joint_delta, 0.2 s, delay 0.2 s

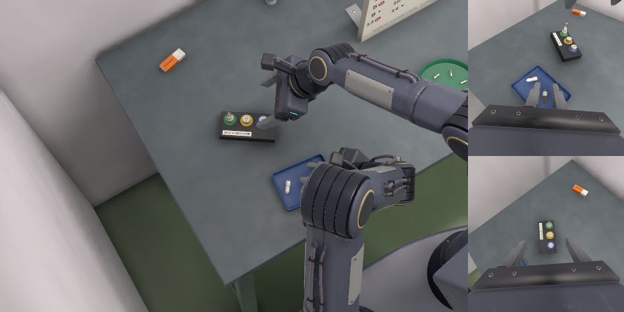R joints -49 40 -35 91 35 39 121, 538 45 141, 32 45 -84, 82 -57 0, 82. L joints -49 48 5 119 -76 67 -33, 392 26 42, 61 42 -67, 56 -83 0, 24. Torso joints 473. Camera -23 355 1567, 33 -13 -94, -50 -86 -5

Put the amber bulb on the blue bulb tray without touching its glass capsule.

L525378508492541530362500
